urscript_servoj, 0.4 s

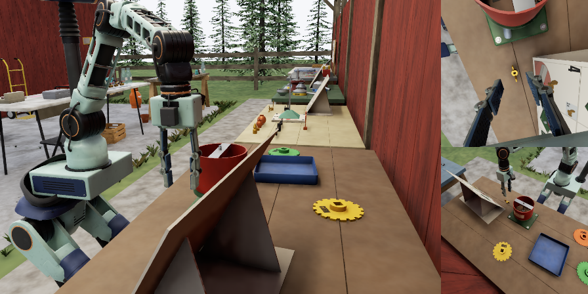R joints 10 27 -31 85 14 71 48, 478 -273 144, 1 -1 -100, 100 0 1, 50. Torso joints 224. Base. Camera 762 -947 417, -26 93 -27, 96 27 -2
servoj([0.1678, 0.4782, -0.5330, 1.4892, 0.2493, 1.2335, 0.8389])
rq_move(163)
set_torso([0.224])
set_base([0.000, 0.000, 0.0000])

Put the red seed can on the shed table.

servoj([0.0078, 0.3896, -0.5214, 1.4433, 0.1924, 1.3578, 1.0345])
